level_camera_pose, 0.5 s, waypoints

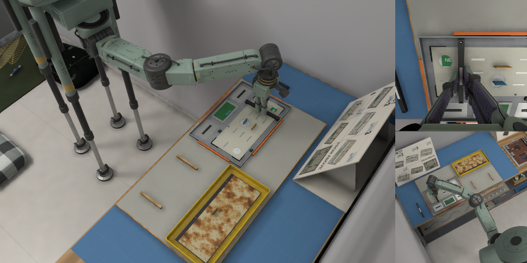R 204 1127 937, 0 100 0, -63 0 -78, 11. Camera 1165, -3 80 59, 100 3 0
R551782484500600500437500422011

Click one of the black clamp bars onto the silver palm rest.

R551781484500600500437500422025
